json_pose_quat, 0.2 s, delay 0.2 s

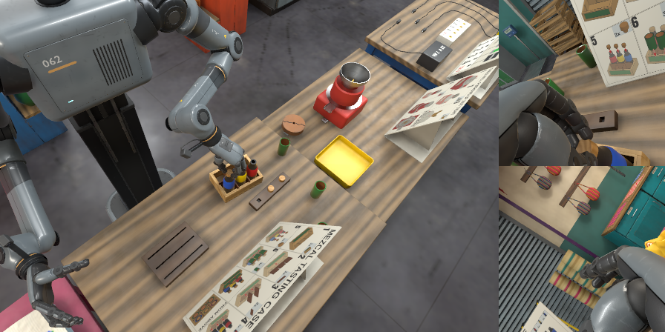R 457 -285 218, 60 79 14, 80 -60 1, 96, tips 17 -13 122, 29 106 123, 6 107 125, -18 107 121. L 382 202 150, 2 -1 -100, -81 -59 -1, 12, tips 16 -33 123, 25 -62 124, 6 -62 124, -14 -42 56. Camera 748 -98 979, -35 38 -86, 63 78 8
{"right": {"position": [0.457, -0.285, 0.218], "rotation": [0.334, -0.586, -0.294, -0.677], "gripper": 0.096, "thumb": [0.017, -0.013, 0.122], "index": [0.029, 0.106, 0.123], "middle": [0.006, 0.107, 0.125], "ring": [-0.018, 0.107, 0.121]}, "left": {"position": [0.382, 0.202, 0.150], "rotation": [0.000, -0.892, 0.452, -0.012], "gripper": 0.012, "thumb": [0.016, -0.033, 0.123], "index": [0.025, -0.062, 0.124], "middle": [0.006, -0.062, 0.124], "ring": [-0.014, -0.042, 0.056]}}

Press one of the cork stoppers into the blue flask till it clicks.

{"right": {"position": [0.459, -0.284, 0.218], "rotation": [0.335, -0.587, -0.294, -0.676], "index": [0.029, 0.106, 0.124]}, "left": {"position": [0.382, 0.204, 0.135], "rotation": [-0.003, -0.892, 0.453, -0.004], "gripper": 0.000, "thumb": [0.021, -0.065, 0.108], "index": [0.024, -0.045, 0.118], "middle": [0.006, -0.046, 0.116], "ring": [-0.013, -0.043, 0.056]}}
